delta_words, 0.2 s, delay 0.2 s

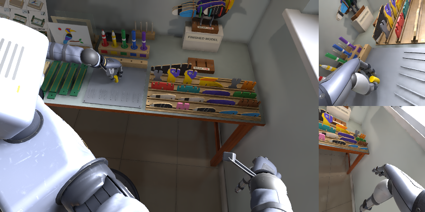R 325 655 184, 0 100 0, 69 0 72, 96, tips 15 -12 123, 21 106 124, 4 106 125, -13 107 122, -28 104 102. L -171 831 724, 0 100 0, -70 0 -72, 15, tips 15 -30 125, 24 -58 126, 6 -60 126, -10 -40 66, -21 -39 59. Base. Camera 1649, 5 83 55, 100 -6 0

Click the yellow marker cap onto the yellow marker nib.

R right 0 L left 6 up 61 away 43 ccw 1 close 15t501489498i499503498m500505498r500500495l501499497 B500500500
